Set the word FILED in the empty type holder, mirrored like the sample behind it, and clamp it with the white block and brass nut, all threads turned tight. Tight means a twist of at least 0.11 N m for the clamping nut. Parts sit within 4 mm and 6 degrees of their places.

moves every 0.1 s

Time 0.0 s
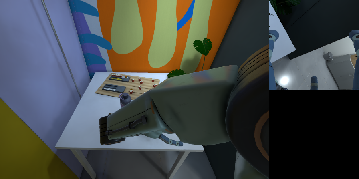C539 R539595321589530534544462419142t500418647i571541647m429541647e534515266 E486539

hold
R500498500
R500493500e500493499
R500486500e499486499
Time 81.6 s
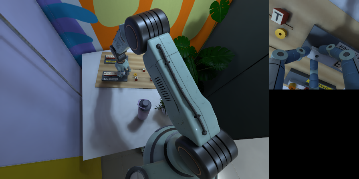C563 R478681379502600506400502502021t500483645i517509646m483509646e508556326 E488563

R501505500503501504500m516497493
R501506499503501505500
hold
R500501500501500501500
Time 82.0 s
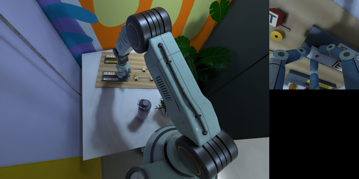C563 R478683379497600509400496503021t500483645i517510646m483510646e509555326 E488563

hold
Rt500503498
Ri484497493
R501501500499501500500
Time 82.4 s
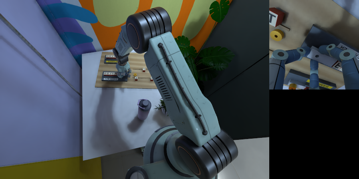C563 R478683379497599510400496503021t500483645i517510646m483510646e509555326 E488563

R501503501t500503499
R500504501499498501500
R500504500499495501500
R501504501498497500500
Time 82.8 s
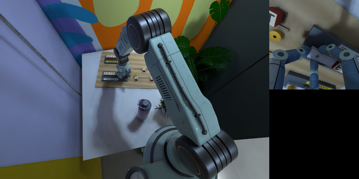C563 R478685379496600508400495500021t500483645i517510646m483510646e509556327 E488563

R500505501496500500500
R500505501495502500500
R500505501495502500500t500502499
R500503501497501500500m517497492
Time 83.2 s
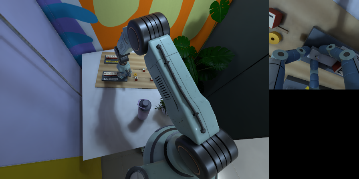C563 R478687380496600501400496502021t500483645i517510646m483510646e509560329 E488563

hold
hold
Rt500501500i492498497m508498497
R500500500t500500501i499500500m500500501
Rt500498500i502501500m498501500
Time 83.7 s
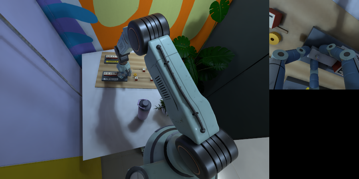C563 R478687380496600501400496502023t500483646i518510646m483510647e509560329 E488563

Rt500496500i503502500m497502500
hold
hold
Rt500498500
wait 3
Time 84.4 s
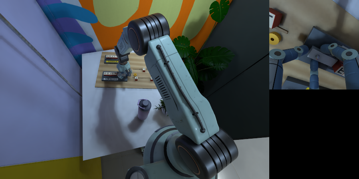C563 R478687380496600501400496502029t500478645i520511646m480512646e509560329 E488563

R500494500
R500484500m499501500
R504476501500492500500t500499501m499501500
R511475502500477499500t500498501
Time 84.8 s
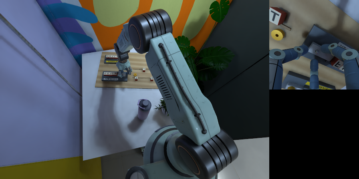C563 R478681380496600501400496498030t500478645i521512646m480512646e511556328 E488563

R518481504501463499500t500498501i501501500m499500500
R522491505501454499500
R524498505500449498500t500499500
R524499505500447498500t500499500
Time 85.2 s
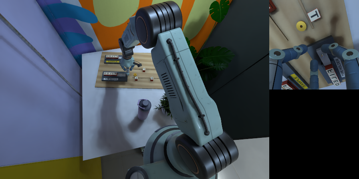C563 R487676382498600500422498437033t500476646i521512646m479512646e515552328 E488563

R524500505500448499500
R524500505500448499500
R521503504500457499500
R513509502500472499500
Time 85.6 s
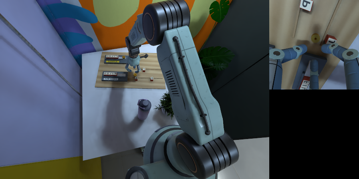C563 R498676384500600500484500401033t500475646i522512646m479512646e520551329 E488563

R506510501500485499500
R502505501
hold
hold
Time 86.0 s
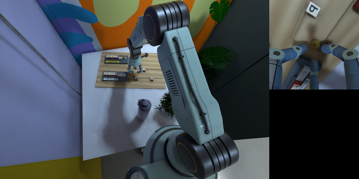C563 R499679384501600500497500400033t500475646i522512646m479512646e521553330 E488563

hold
R500507500
R500515499
R500521499500500501500
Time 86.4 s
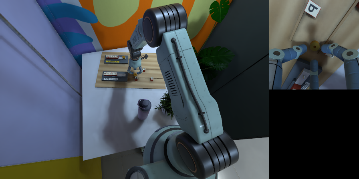C563 R499683384501600500497500400033t500475646i522512646m479512646e520555331 E488563

R500522499
R501520499
R500514500
R500507500
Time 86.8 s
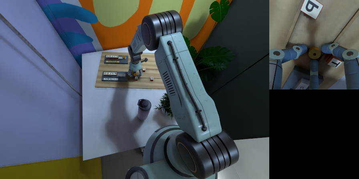C563 R499690384500600500497500400033t500475646i522512646m479512646e520561334 E488563

hold
hold
Rt500504500i496498500m504498500
hold
Rt500504500
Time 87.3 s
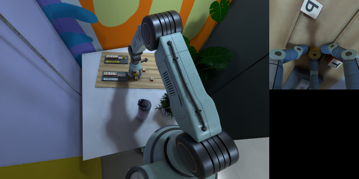C563 R499690384500600500497500400028t500478646i519511646m481511646e520561334 E488563

Rt500504500i496498500m504498500
Rt500504500i496498500m504498500
Rt500504500i496498500m504498500
Rt500501500i499499500m501499500
Rt500504498i494496497m506496497
R500501500t500508496i489493494m511493494
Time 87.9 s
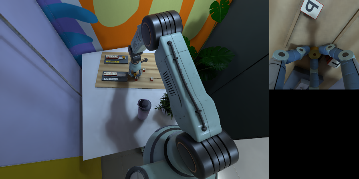C563 R499690384500600500497500400021t500482647i516509647m484509647e520561334 E488563

Rt500510495i486492492m514492492
R500495500i487493493
R500487500
R498476500
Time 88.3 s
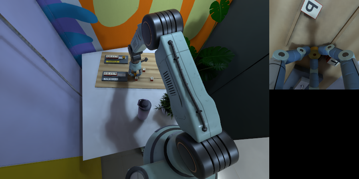C563 R500688384500600500497500400018t500483646i515509646m485508646e520559333 E488563

R495467500500498500500
R483471498500492500500
R463484494501484500500
R452495492501480500500
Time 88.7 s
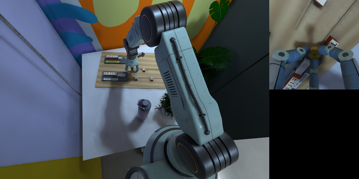C563 R491677383500600501510501400018t500483646i515509646m485508646e516552329 E488563

R454499493500481500500
R465503495500485500500
R481509497500491501500
R492509499
